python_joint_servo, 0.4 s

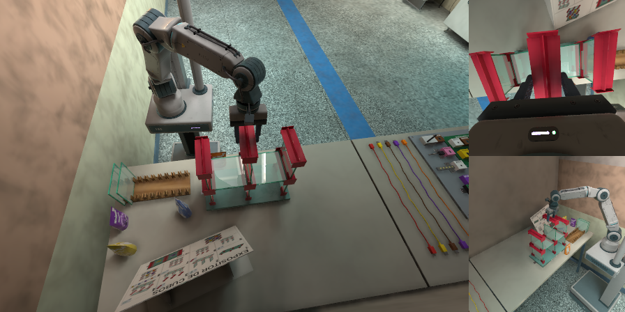R joints -24 25 30 75 -22 76 53, 486 376 1253, 20 1 -98, 4 -100 0, 55. Torso joints 594. Base. Camera 907 322 1825, -53 1 -85, 4 100 -1
arm.servo_j([-0.419, 0.437, 0.530, 1.306, -0.377, 1.330, 0.922])
arm.gripper.move(0.055)
torso.move(0.594)
base.move(0.000, 0.000, 0.000)

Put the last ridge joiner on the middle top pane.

arm.servo_j([-0.423, 0.451, 0.529, 1.410, -0.396, 1.209, 0.909])
arm.gripper.move(0.045)
